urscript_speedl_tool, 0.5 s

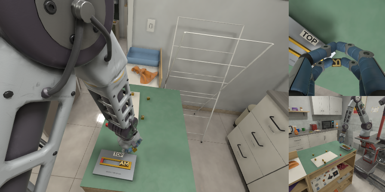R -2 627 328, 12 97 22, 78 -23 59, 0, tips 18 -6 145, 18 5 146, -18 14 146, -18 -16 146. Base. Camera 730, 7 68 73, 100 -10 0

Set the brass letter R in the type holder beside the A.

speedl(in_tool([0.003, -0.039, -0.011, 0.28, 0.05, -0.41]), a=5)
rq_move(255)
set_thumb([0.000, 0.000, 0.000])
set_index([0.000, 0.000, 0.000])
set_middle([0.000, 0.000, 0.000])
set_ring([0.000, 0.000, 0.000])
set_base([0.000, 0.000, 0.000])
